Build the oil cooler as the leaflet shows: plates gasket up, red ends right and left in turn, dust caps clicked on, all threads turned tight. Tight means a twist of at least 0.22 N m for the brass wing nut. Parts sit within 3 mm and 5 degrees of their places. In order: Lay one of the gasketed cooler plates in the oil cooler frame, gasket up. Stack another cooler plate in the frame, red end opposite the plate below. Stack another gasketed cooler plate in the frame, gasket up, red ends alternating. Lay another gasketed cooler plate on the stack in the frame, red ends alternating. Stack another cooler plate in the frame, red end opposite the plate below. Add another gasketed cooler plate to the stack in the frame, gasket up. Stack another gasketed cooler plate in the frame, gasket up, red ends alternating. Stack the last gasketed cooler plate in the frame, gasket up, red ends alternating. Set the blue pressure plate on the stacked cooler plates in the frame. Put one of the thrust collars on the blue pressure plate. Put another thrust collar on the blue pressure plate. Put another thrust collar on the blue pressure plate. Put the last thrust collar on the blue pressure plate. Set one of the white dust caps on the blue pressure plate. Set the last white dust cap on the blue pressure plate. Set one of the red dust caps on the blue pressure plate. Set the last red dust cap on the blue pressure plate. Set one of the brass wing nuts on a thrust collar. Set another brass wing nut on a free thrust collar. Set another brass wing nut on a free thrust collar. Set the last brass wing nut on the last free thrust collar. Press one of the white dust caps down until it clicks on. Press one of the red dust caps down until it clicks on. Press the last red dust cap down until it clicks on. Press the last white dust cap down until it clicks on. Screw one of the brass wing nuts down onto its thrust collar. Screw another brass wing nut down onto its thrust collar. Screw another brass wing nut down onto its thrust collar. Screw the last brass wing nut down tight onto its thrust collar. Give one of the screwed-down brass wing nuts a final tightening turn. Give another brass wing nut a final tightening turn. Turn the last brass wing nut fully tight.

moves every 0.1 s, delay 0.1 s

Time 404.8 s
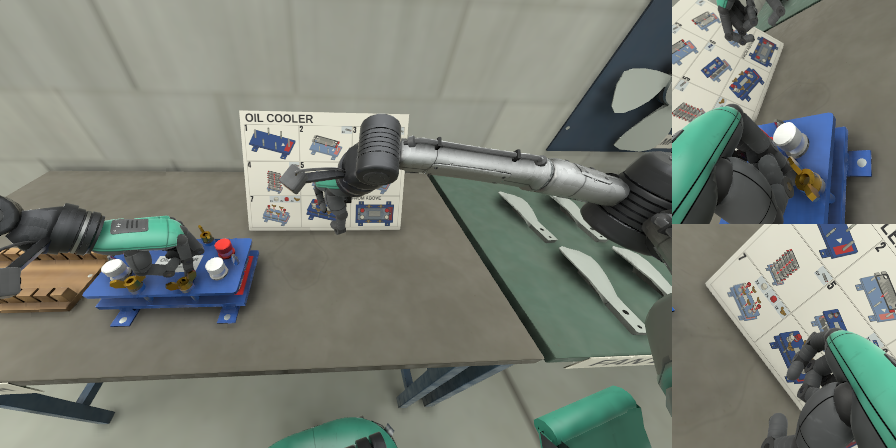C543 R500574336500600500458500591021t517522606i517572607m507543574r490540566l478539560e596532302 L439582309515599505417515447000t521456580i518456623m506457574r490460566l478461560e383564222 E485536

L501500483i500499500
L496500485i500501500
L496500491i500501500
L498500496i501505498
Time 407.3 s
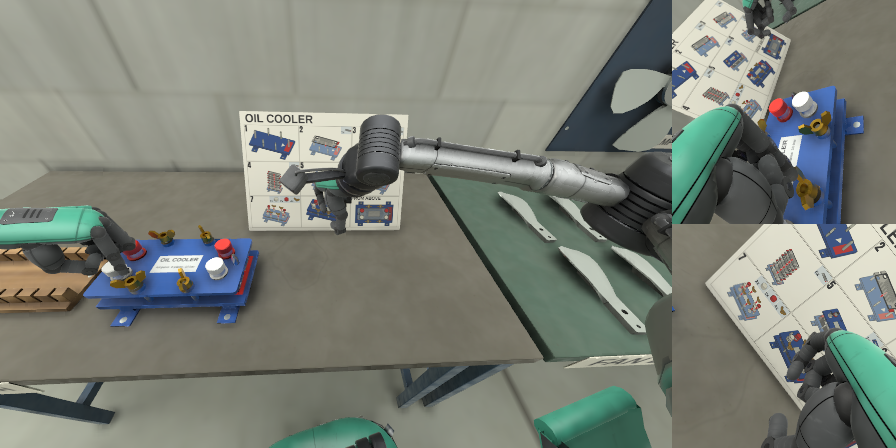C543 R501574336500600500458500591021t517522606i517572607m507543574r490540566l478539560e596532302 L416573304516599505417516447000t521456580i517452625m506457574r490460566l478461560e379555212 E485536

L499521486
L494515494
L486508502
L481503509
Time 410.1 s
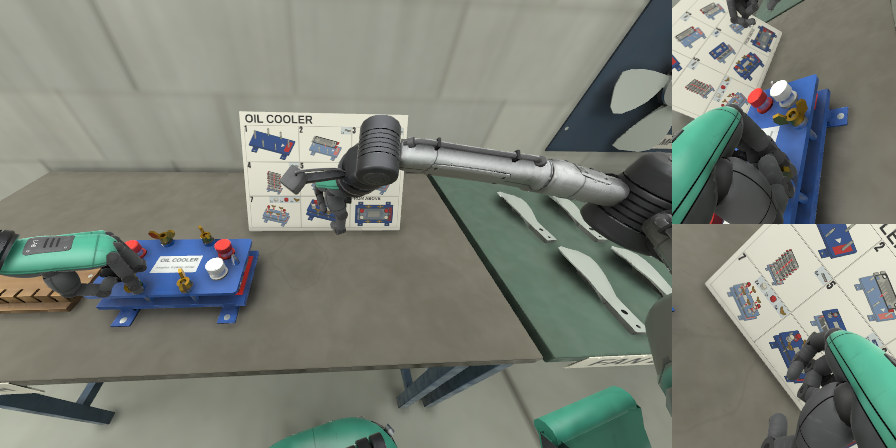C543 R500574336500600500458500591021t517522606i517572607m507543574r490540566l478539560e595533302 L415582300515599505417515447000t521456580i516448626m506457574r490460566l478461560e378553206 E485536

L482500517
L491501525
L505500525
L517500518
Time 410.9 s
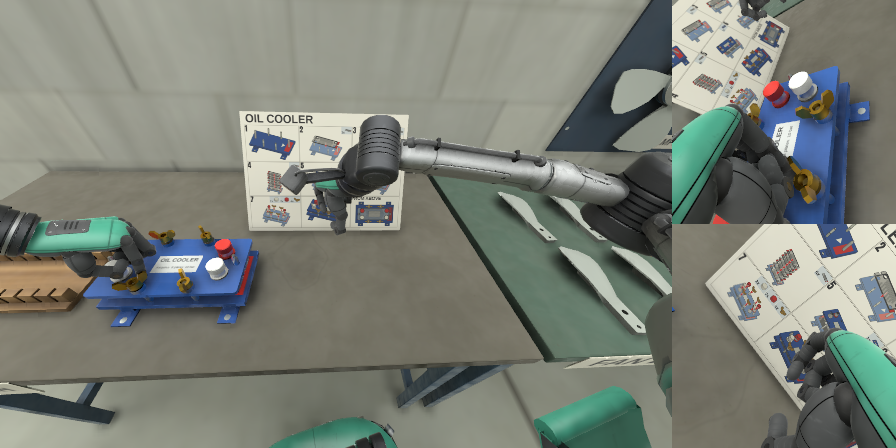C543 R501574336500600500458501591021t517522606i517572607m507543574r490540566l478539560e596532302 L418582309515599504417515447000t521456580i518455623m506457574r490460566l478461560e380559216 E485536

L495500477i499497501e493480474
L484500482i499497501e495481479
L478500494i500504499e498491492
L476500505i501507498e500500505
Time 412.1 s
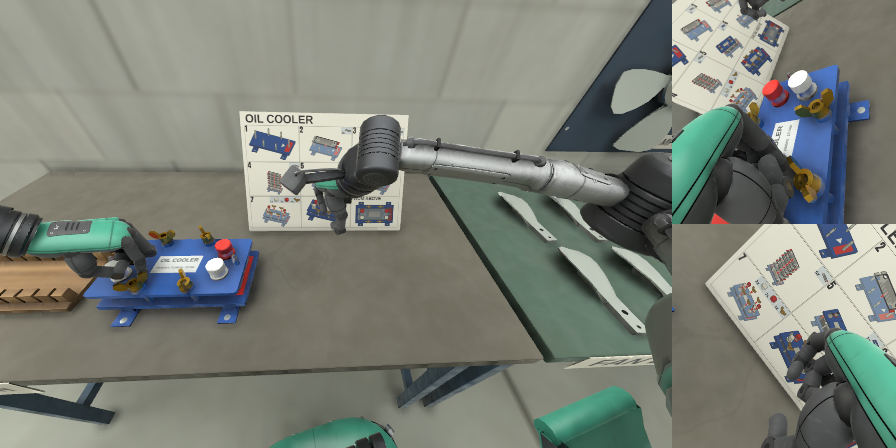C543 R500574336500600500458500591021t517522606i517572607m507543574r490540566l478539560e596533302 L418582308515599504417515447000t521456580i518454623m506457574r490460566l478461560e380558215 E485536

L501500483i500501500
L496501485i500503499
L496500491
Li501507497
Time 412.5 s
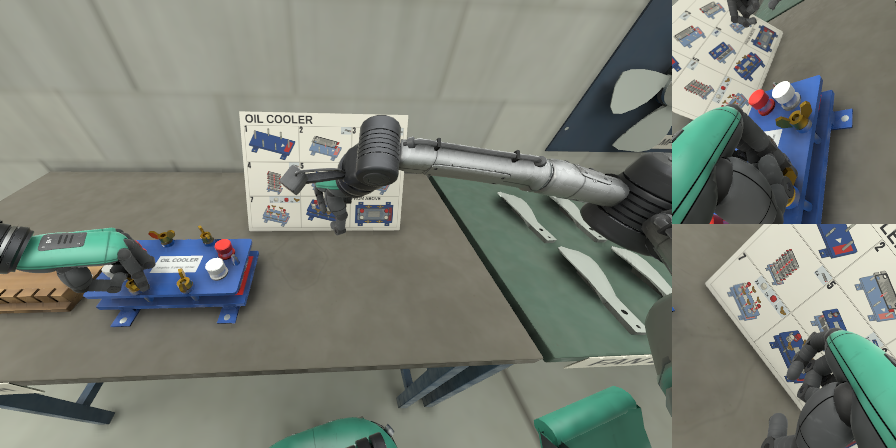C543 R500574336500600500458500591021t517522606i517572607m507543574r490540566l478539560e596533302 L419583302515599505417515447000t521456580i517451625m506457574r490460566l478461560e378554209 E485536

Li501507497
Li501507497
Li501506497
L500499499i501507497
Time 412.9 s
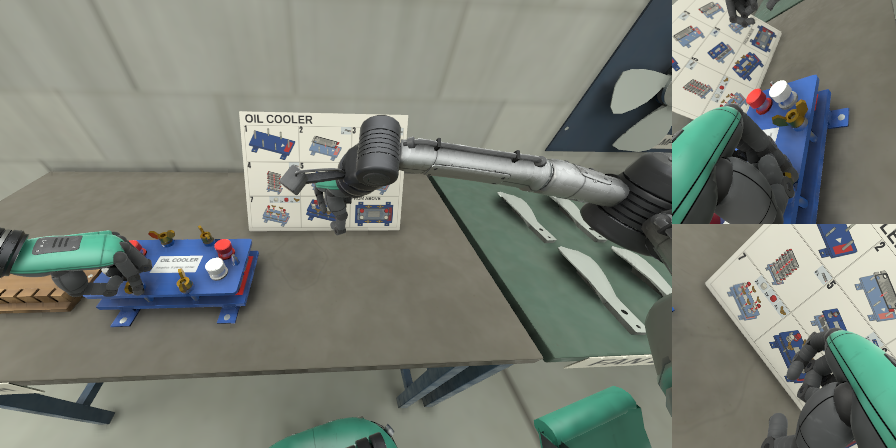C543 R500575336500600500458500591021t517522606i517572607m507543574r490540566l478539560e596533302 L419583302515599504417515447000t521456580i518454623m506457574r490460566l478461560e378554209 E485536

hold
Li501506497
L499494499i501507497
L499486500i501507497
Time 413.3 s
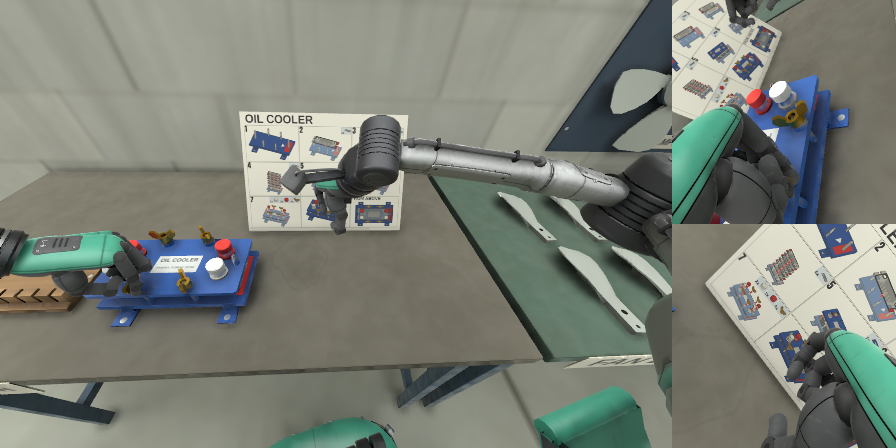C543 R500574336500600500458500591021t517522606i517572607m507543574r490540566l478539560e596533302 L419583302515599504417515447000t521456580i518458622m506457574r490460566l478461560e378554209 E485536

L497476513e503510521
L495470534i501505497e508520546
L494474549i501503499e512518562
L494485554i499494503e515509562
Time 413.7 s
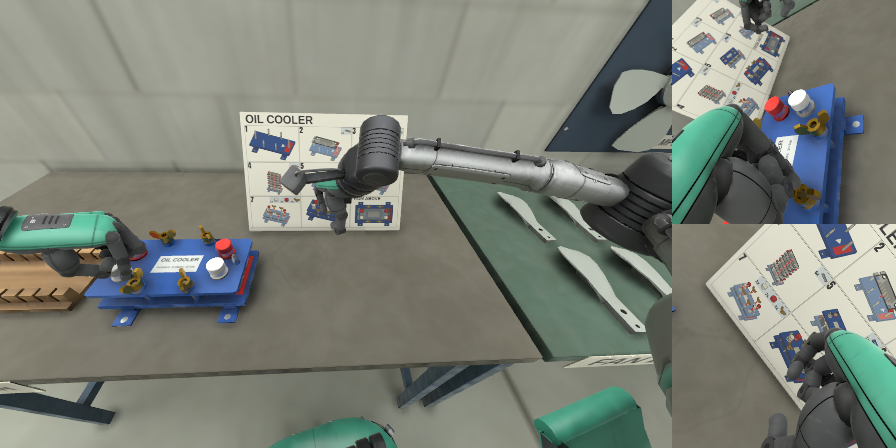C543 R500574336500600500458500591021t517522606i517572607m507543574r490540566l478539560e596533302 L417572311515599505417515447000t521456580i519463620m506457574r490460566l478461560e381559225 E485536

L495495549i498492504
L496499540i498496501
L497504527501500501500i499498501
L498509514i499497501
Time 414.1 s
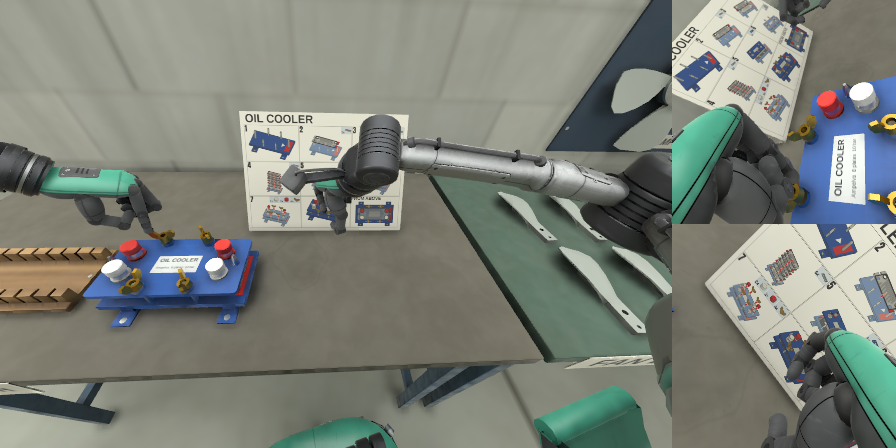C543 R500574336500600500458500591021t517522606i517572607m507543574r490540566l478539560e596532302 L415570329516599504417515447000t521456580i518456623m506457574r490460566l478461560e387559242 E485536

L499510505
L499506501
hold
hold
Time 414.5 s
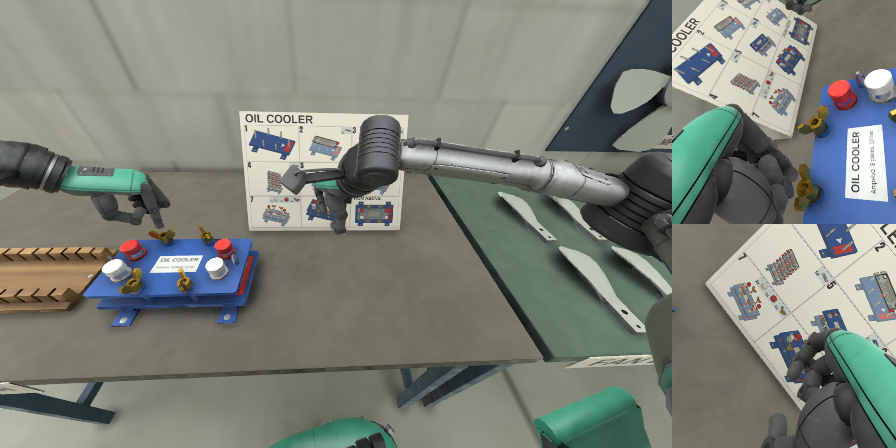C543 R500574336500600500458500591021t517522606i517572607m507543574r490540566l478539560e596532302 L415573332515599504417515447000t521456580i517453624m506457574r490460566l478461560e388560243 E485536

hold
L497505489
L494509480
L495511483
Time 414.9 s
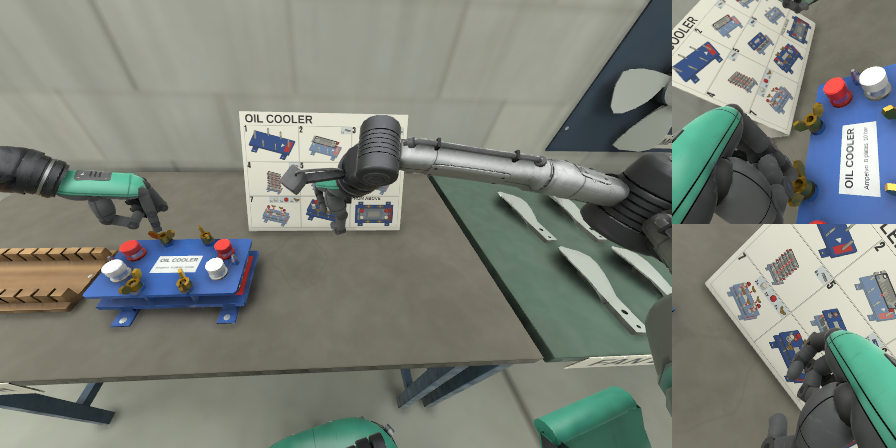C543 R500574336500600500458501591021t517522606i517572607m507543574r490540566l478539560e596532302 L413575328515599505417515447000t521456580i517453624m506457574r490460566l478461560e386561238 E485536

L497512493
L497513500
L494512504
L490507510
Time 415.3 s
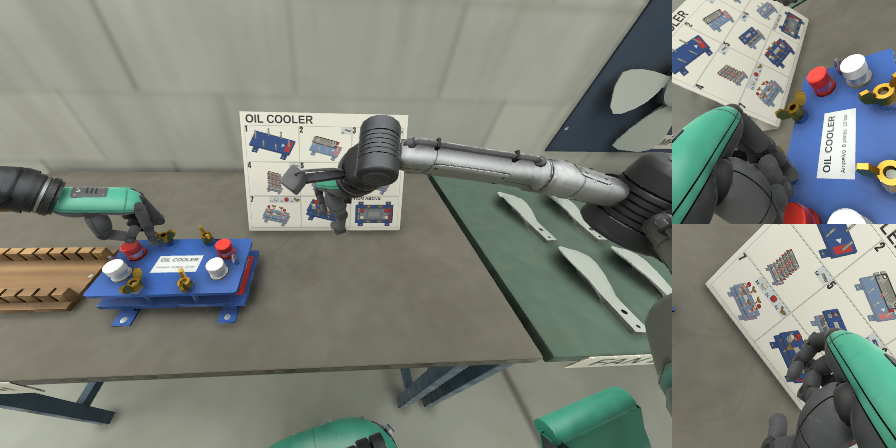C543 R501574336500600500458500591021t517522606i517572607m507543574r490540566l478539560e596532302 L412580327515599505417515447000t521456580i517453624m506457574r490460566l478461560e386563236 E485536

L487502516
L495500521
L506500523
L517500517i500497501
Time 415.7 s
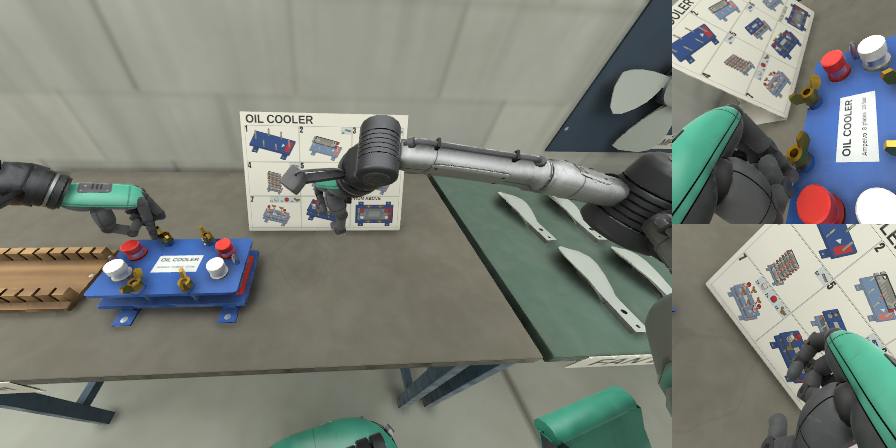C543 R501574336500600500458500591021t517522606i517572607m507543574r490540566l478539560e596533302 L410581335515599504417515447000t521456580i518455624m506457574r490460566l478461560e389562244 E485536

L524500506
L523500492
L518500482i499496501
L505499477i499497501
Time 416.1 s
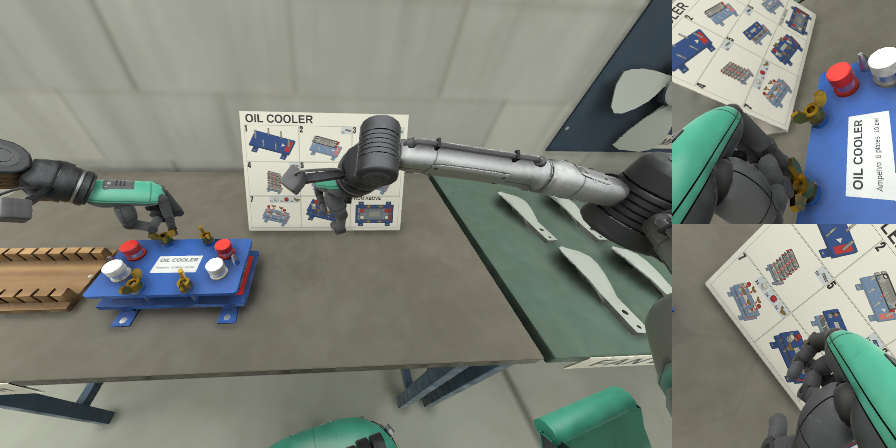C543 R500574336500600500458501591021t517522606i517572607m507543574r490540566l478539560e596532302 L418581333515599505417515447000t521456580i517451625m506457574r490460566l478461560e389564242 E485536

L493500477i499498501
L482500484i499498501
L477500494i500502499
L478500508i500503499
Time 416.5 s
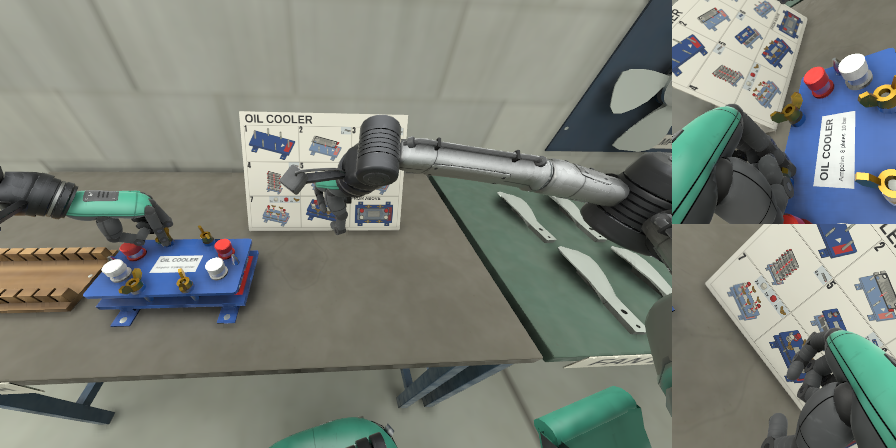C543 R500574336500600500458500591021t517522606i517572607m507543574r490540566l478539560e595533302 L413581327515599505417515447000t521456580i516445626m506457574r490460566l478461560e386563236 E485536

L482500519
L493500527i500504499
L507501525i500503499
L519500516i500503499e506498513
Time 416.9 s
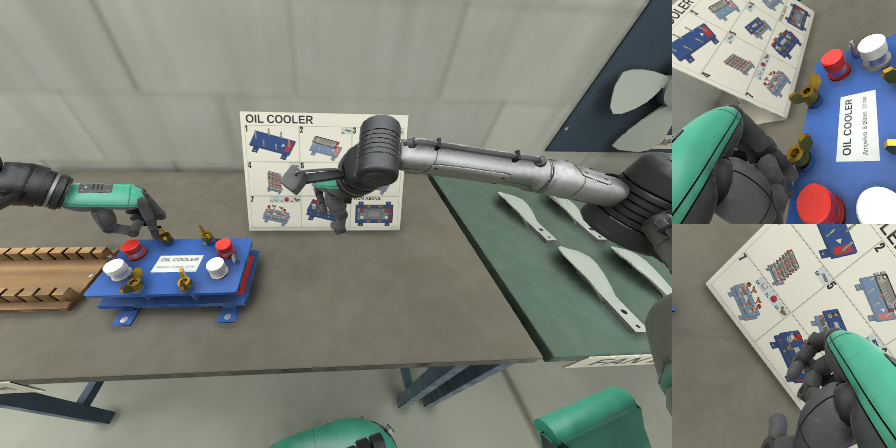C543 R501574336501600500458500591021t517522606i517572607m507543574r490540566l478539560e596533302 L410581335515599504417515447000t521456580i518455624m506457574r490460566l478461560e390562244 E485536

L525500504i500499500
L523499490i500499500
L517500481i499498501
L503500476
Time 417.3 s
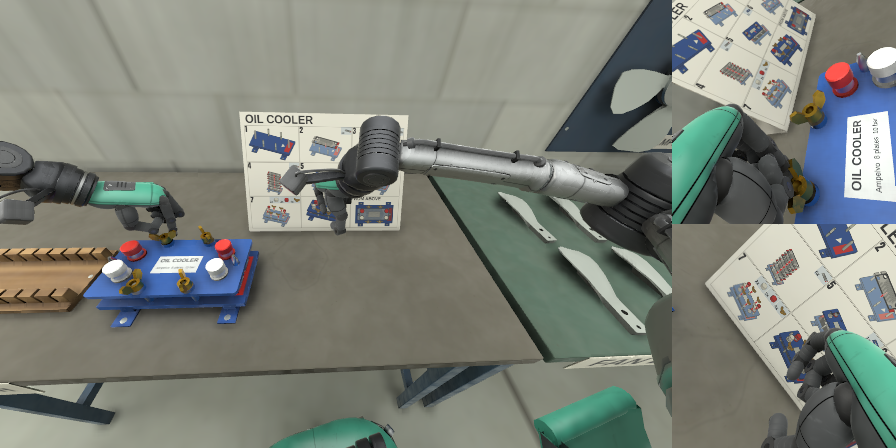C543 R500575336500600500458501591021t517522606i517572607m507543574r490540566l478539560e596533302 L418582333515599505417515447000t521456580i517453624m506457574r490460566l478461560e389563241 E485536

L491500477i499500500
L481500486i500501499
L476500497
L478500510
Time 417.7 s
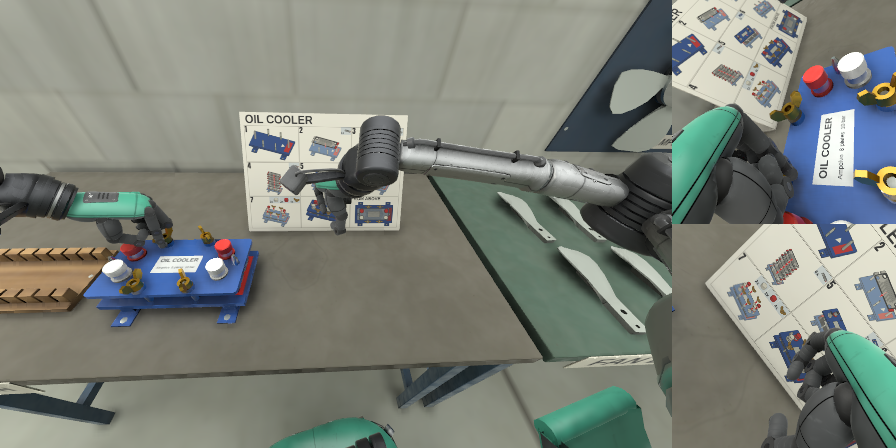C543 R500575336500600500458500591021t517522606i517572607m507543574r490540566l478539560e595533302 L412582327515599505417515447000t521456580i517453624m506457574r490460566l478461560e386563236 E485536

L485500520i500498500
L499500524i500498500
L511500522
L520500512
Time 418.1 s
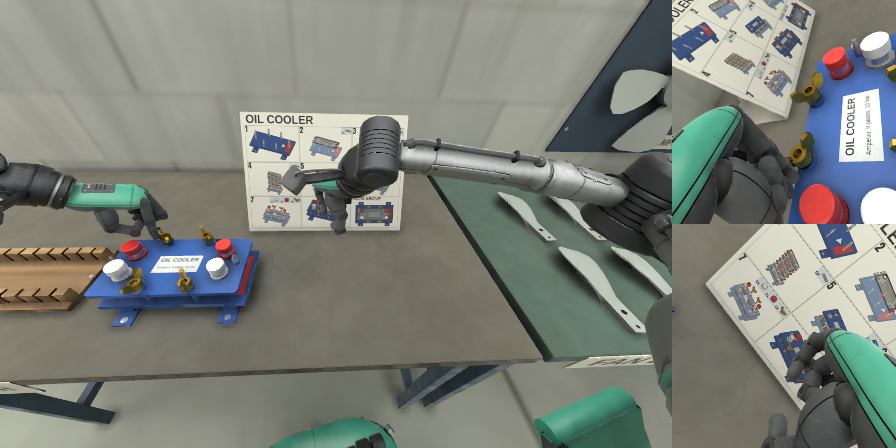C543 R501575336501600500458500591021t517522606i517572607m507543574r490540566l478539560e596533302 L410582335515599504417515447000t521457580i518456623m506457574r490460566l478461560e390562245 E485536

L524500501i499497501
L522500489i499496501
L515500479i499496501
L502500475i499495501
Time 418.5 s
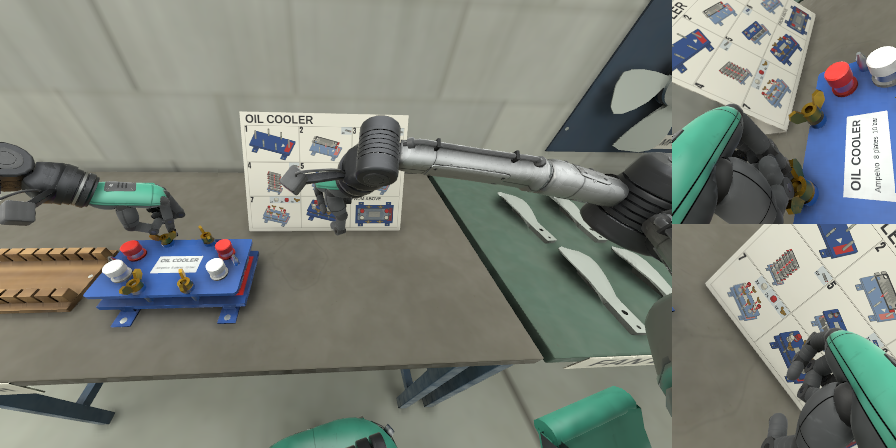C543 R500575336500600500458501591021t517522606i517572607m507543574r490540566l478539560e596533302 L418582332515599505417515447000t521456580i517454624m506457574r490460566l478461560e389564241 E485536

L489500477i499495501
L480500487
L476500499i499497501
L480500512
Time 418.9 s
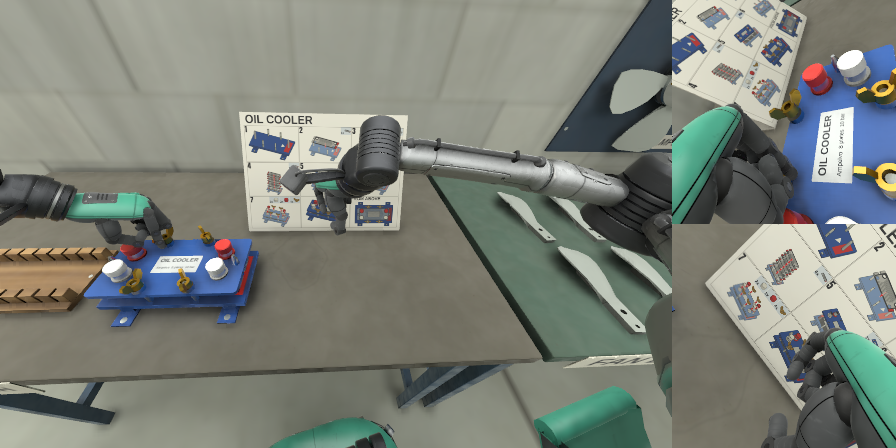C543 R500574336500600500458500591021t517522606i517572607m507543574r490540566l478539560e595533302 L413582327515599505417515447000t521456580i517451625m506457574r490460566l478461560e386564236 E485536

L487500521
L500500524i499500500
L512500521
L522500512i499499500
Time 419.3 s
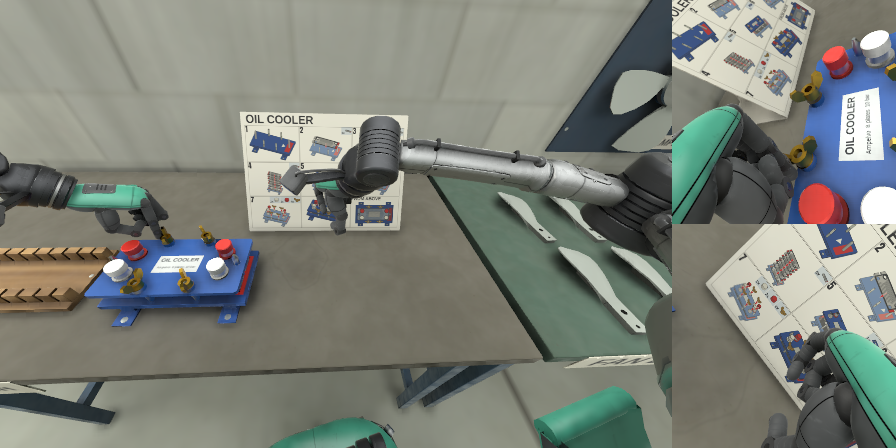C543 R501575336501600500458500591021t517522606i517572607m507543574r490540566l478539560e596533302 L410582335515599504417515447000t521456580i517452625m506457574r490460566l478461560e390562245 E485536

L526500501
L522500490e496503490
L513499484i499497501
L504499483i499496501
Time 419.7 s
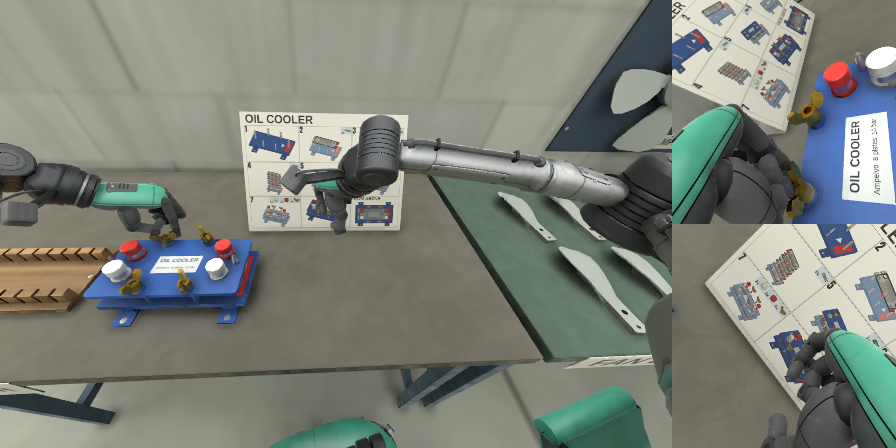C543 R500575336500600500458501591021t517522606i517572607m507543574r490540566l478539560e595533302 L418582333515599505417515447000t521456580i517450625m506457574r490460566l478461560e389564242 E485536

L499500485
L497501490i500501500
Li500505499
L499500499i501507498
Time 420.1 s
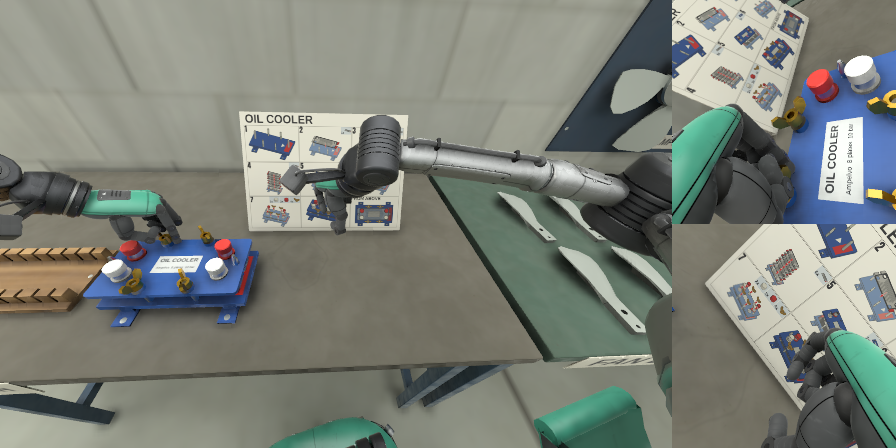C543 R500574336500600500458500591021t517522606i517572607m507543574r490540566l478539560e595533302 L418582329515599505417515447000t521456580i516444627m506457574r490460566l478461560e387564238 E485536

hold
Li501507498
Li501507498
hold
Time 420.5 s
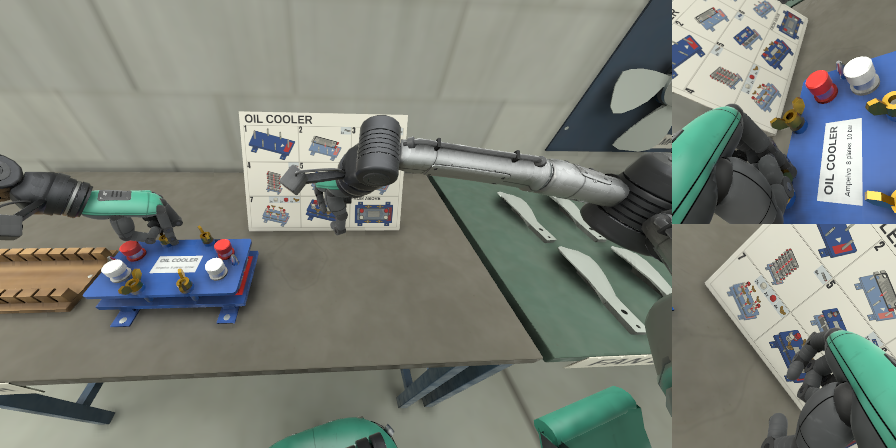C543 R500575336500600500458500591021t517522606i517572607m507543574r490540566l478539560e595533302 L418582329515599505417515447000t521456580i517449625m506457574r490460566l478461560e387564238 E485536

L499498500i501507497
L503491504i501507497
L510482507500498500500i501508497
L525477509500484500500i500504499
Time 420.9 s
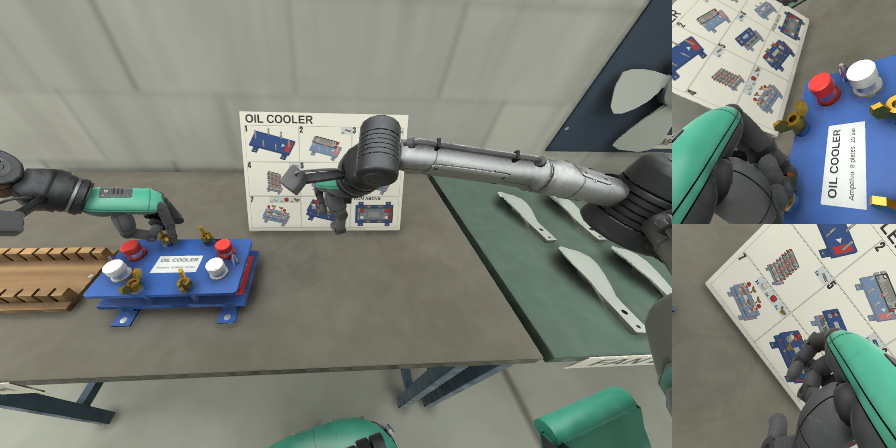C543 R501574336500600500458500591021t517522606i517572607m507543574r490540566l478539560e596533302 L420579331515599505417515446000t521456580i518455623m506457574r490460566l478461560e388563240 E485536

L539480509500468501500i500500501
L543490508500463500500i499496501
L540501507501466499500
L526510505501478499500i500498501
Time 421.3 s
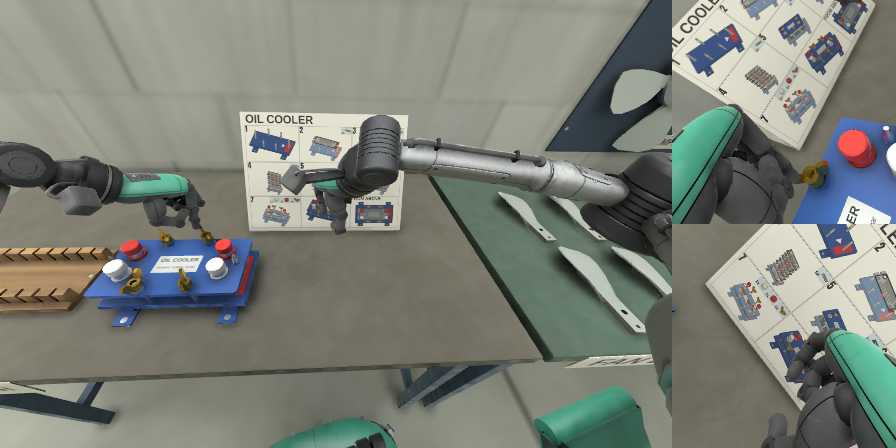C543 R500574336500600500458500591021t517522606i517572607m507543574r490540566l478539560e595533302 L436575335510599510451514414000t521456580i518455624m506457574r490460566l478461560e388564239 E485536

L512513502501490499500
L504514497
L502512492i499498501
L499507484500500500500
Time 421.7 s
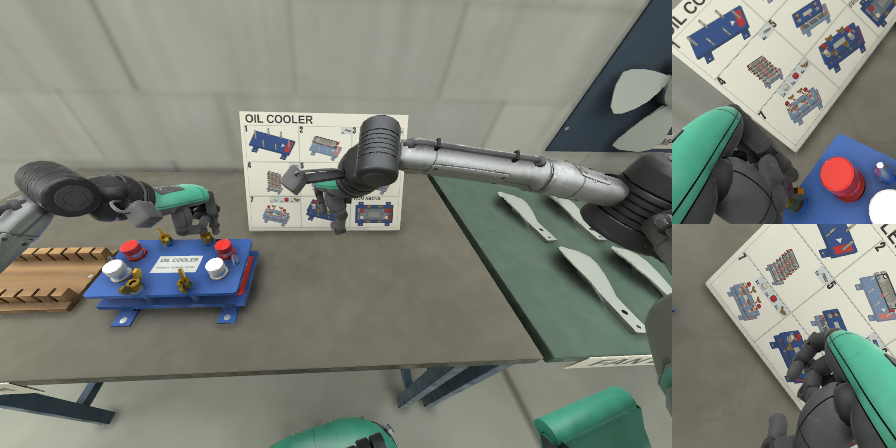C543 R500575336500600500458501591021t517522606i517572607m507543574r490540566l478539560e596533302 L439580334510599512459515410000t521456580i518453624m506457574r490460566l478461560e389567236 E485536

L494502479
L485500483
L477500491i500502500
L476501505i500502499
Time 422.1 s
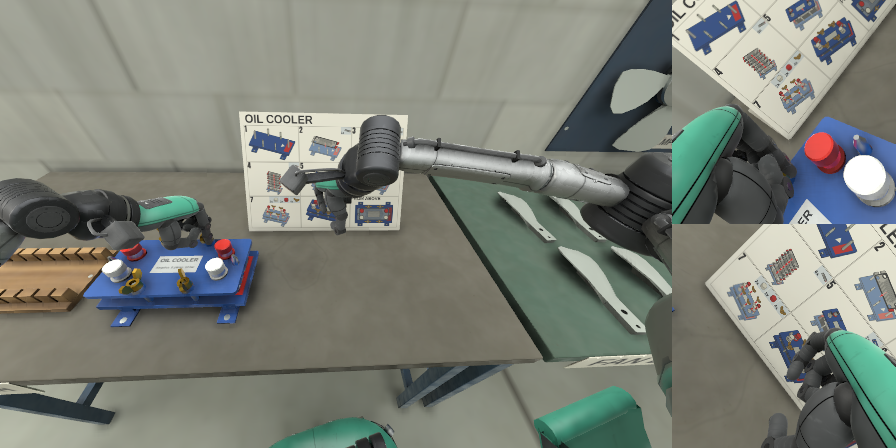C543 R500574336500600500458500591021t517522606i517572607m507543574r490540566l478539560e595533302 L434581327510599512458515410000t521456580i517449625m506457574r490460566l478461560e384565228 E485536

L479501518i500503499
L494501525i500501500
L507500524
L519500515i500498501
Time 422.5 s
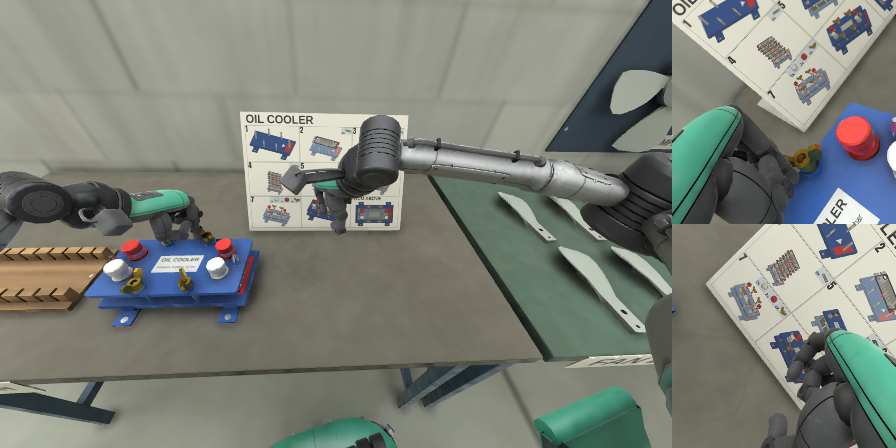C543 R501574336501600500458500591021t517522606i517572607m507543574r490540566l478539560e596533302 L431581336510599512459515410000t521456580i518456623m506457574r490460566l478461560e387566235 E485536

L525500503i499495502
L523500489
L516499478i499497501
L501499475
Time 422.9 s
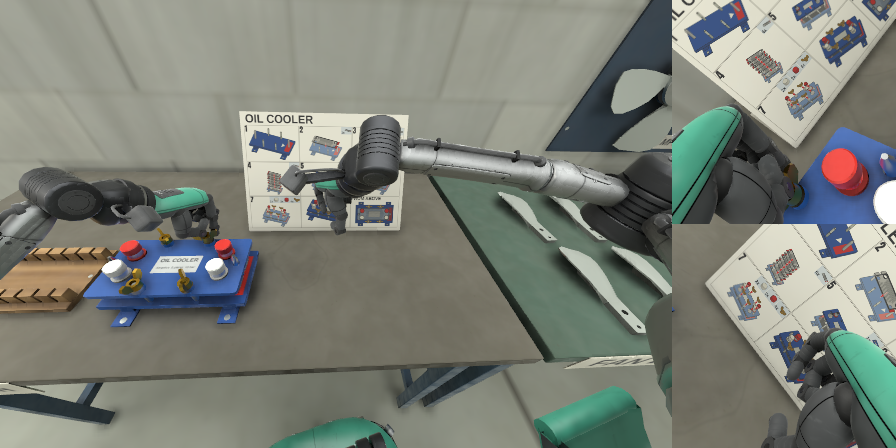C543 R500575336500600500458501591021t517522606i517572607m507543574r490540566l478539560e596533302 L439581333510599512459515410000t521456580i517449625m506457574r490460566l478461560e388567235 E485536

L488500478
L478500489
L475500502
L479500516i501504499
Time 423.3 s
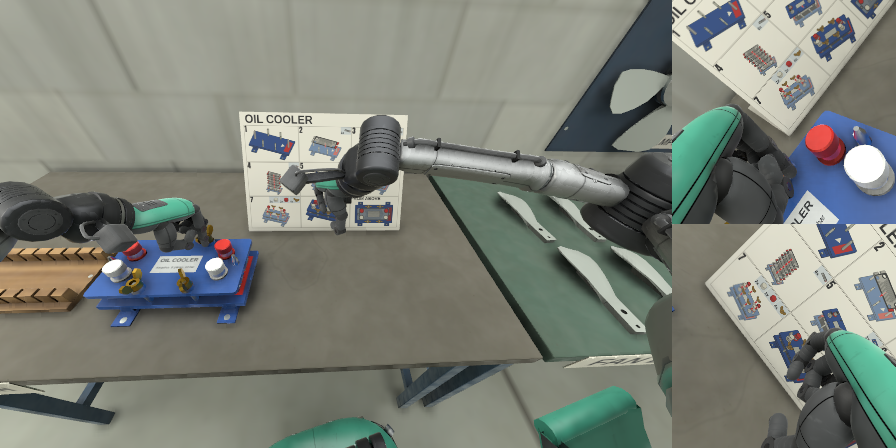C543 R500574336500600500458500591021t517522606i517572607m507543574r490540566l478539560e595533302 L432582328510599512458515410000t521456580i517450625m506457574r490460566l478461560e384565228 E485536

L489500524i501504499
L505501525
L517500519
L524500506i499496501
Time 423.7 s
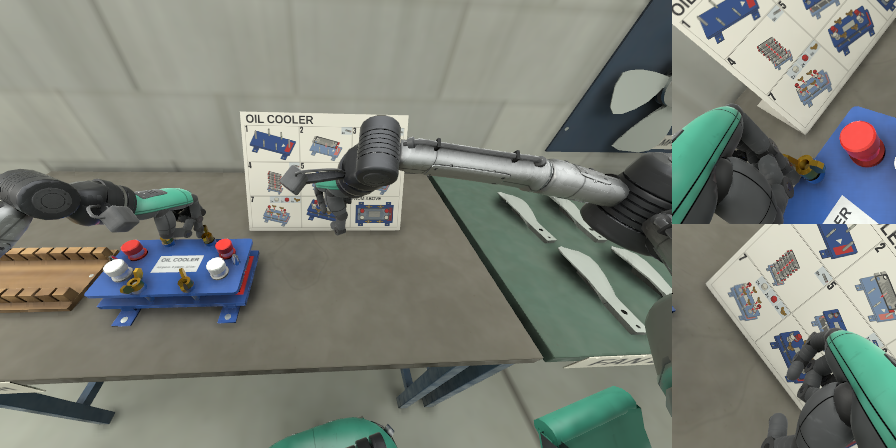C543 R501575336501600500458500591021t517522606i517572607m507543574r490540566l478539560e596533302 L433582337510599512459515410000t521456580i518456623m506457574r490460566l478461560e388566236 E485536

L525500492i499496501
L518500480
L506500474
L490500477
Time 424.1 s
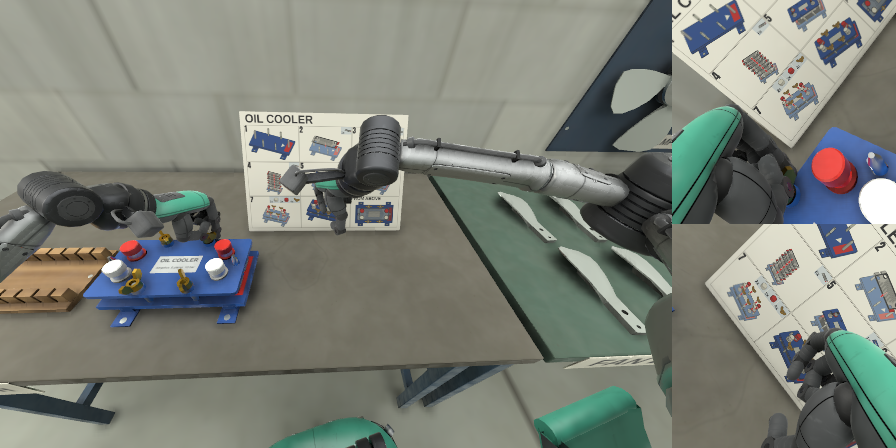C543 R500575336500600500458500591021t517522606i517572607m507543574r490540566l478539560e595533302 L439582331510599512459515410000t521456580i517449625m506457574r490460566l478461560e387567233 E485536

L479500486
L475500500i500504499
L478500513i500505499
L488500522i500504499
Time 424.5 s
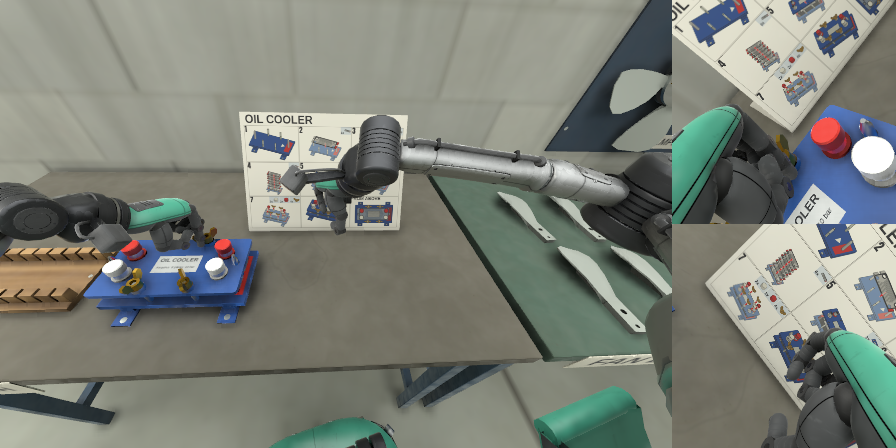C543 R500574336500600500458500591021t517522606i517572607m507543574r490540566l478539560e595533302 L431582330510599512458515410000t521456580i517453624m506457574r490460566l478461560e385565229 E485536

L500500526i500501500
L514500520
L524500510
L525500495
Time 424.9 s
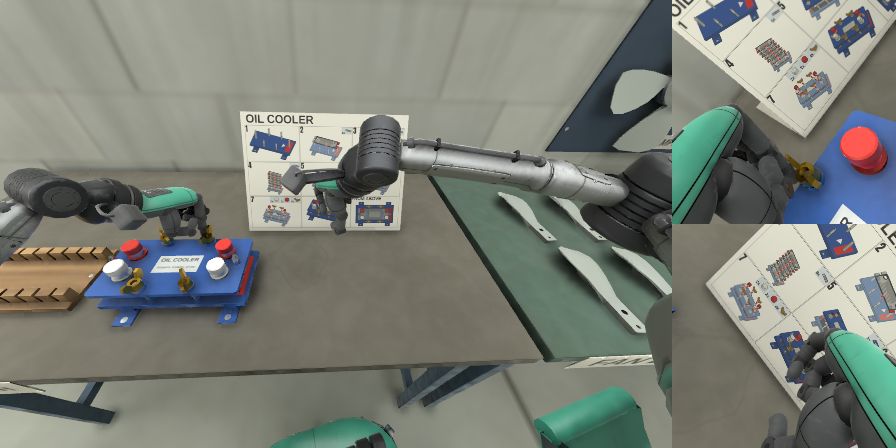C543 R501575336501600500458501591021t517522606i517572607m507543574r490540566l478539560e596533302 L434582337510599512459515410000t521456580i518455624m506457574r490460566l478461560e389567237 E485536

L521500482i499498501
L508500475i499497501
L493500475
L481500484
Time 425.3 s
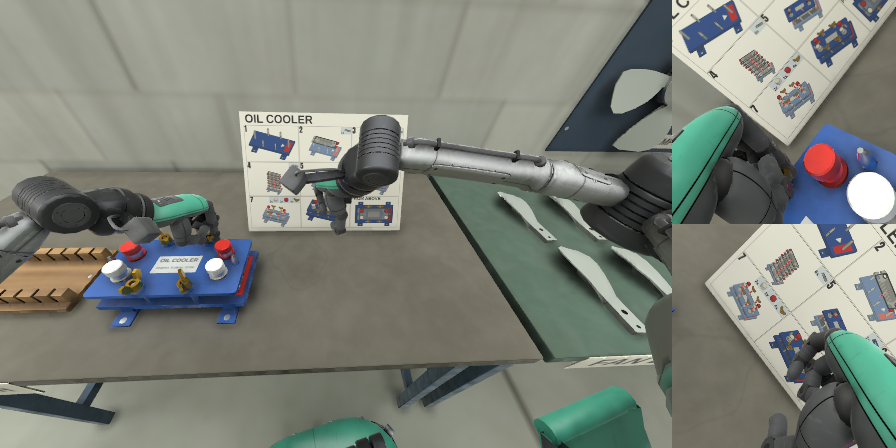C543 R500574336500600500458500591021t517522606i517572607m507543574r490540566l478539560e595533302 L438582329510599512459515410000t521456580i516448626m506457574r490460566l478461560e386566231 E485536

L476500496
L478500511i500504499
L484500521i500504499
L498499525i500502499
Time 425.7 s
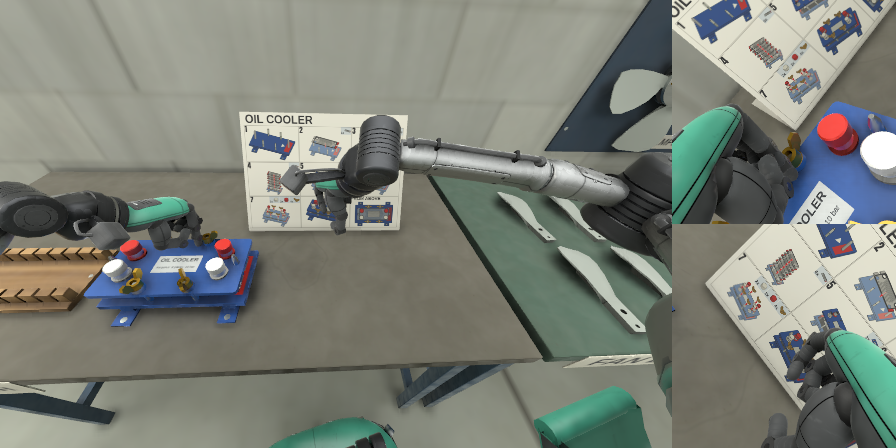C543 R500574336500600500458500591021t517522606i517572607m507543574r490540566l478539560e595533302 L430582332510599512458515410000t521456580i518454624m506457574r490460566l478461560e385565230 E485536

L511497523i500499500
L518497512i500499500
L519498500i499495502
L516499490
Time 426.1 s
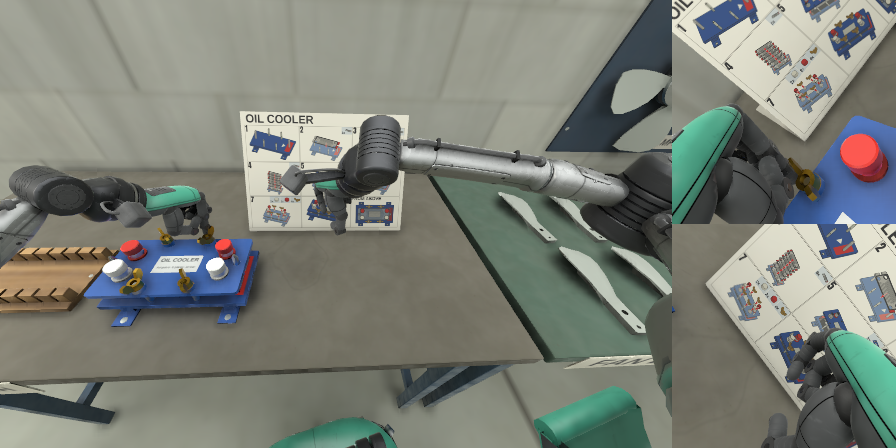C543 R501575336501600500458501591021t517522606i517572607m507543574r490540566l478539560e596533302 L434582337510599512459515410000t521457580i518455624m506457574r490460566l478461560e389567237 E485536

L513499485500504500500i499497501
L508499483500521500500
L504500484499540500500i500503499
L498501486499550500500i500505499
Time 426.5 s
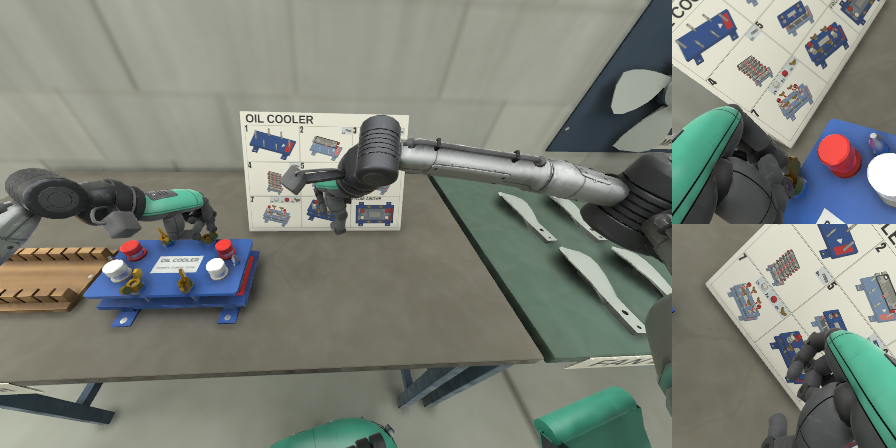C543 R501575336501600500458501591021t517522606i517572607m507543574r490540566l478539560e596532302 L436581332512599509436515425000t521456580i516442627m506457574r490460566l478461560e388566236 E485536

L496501487499549499500i501508498
L497500489500533499500i502511497
Li502515496
Li503517496
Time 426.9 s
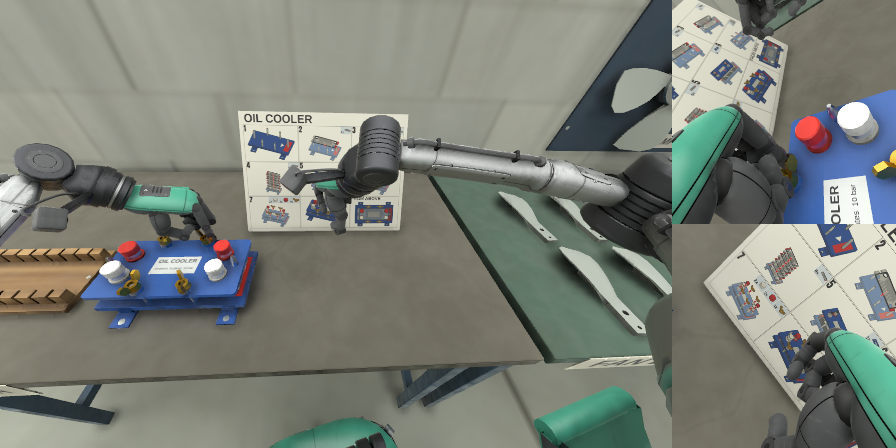C543 R501575336500600499458501591021t517522606i517572607m507543574r490540566l478539560e596532301 L435581329516599503409516461000t521456580i515438628m506457574r490460566l478461560e391564244 E485536

Li503519495
Li503521494
Li504522494
Li504522493
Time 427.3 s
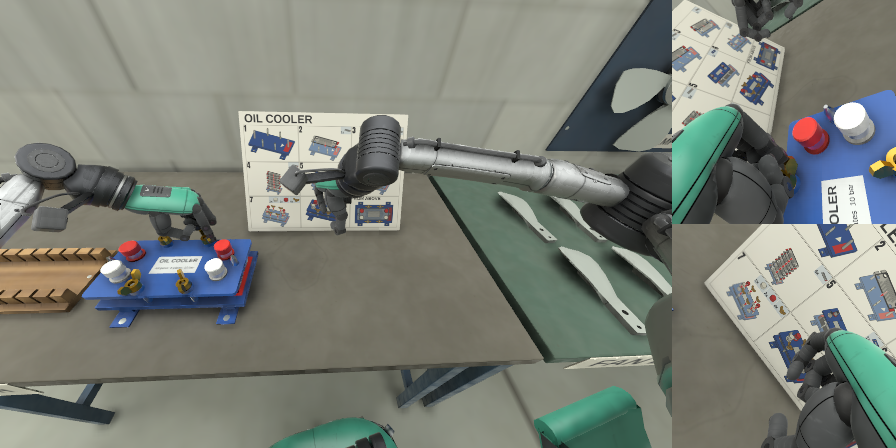C543 R500575336500600499458501591021t517522606i517572607m507543574r490540566l478539560e595532301 L435581329516599503409516461000t521456580i515440628m506457574r490460566l478461560e391564244 E485536

L498500494499503500500i504523493
L494501494499519501500i504524492
L489501495500538501500i504525491
L489500496500535501500i504526491
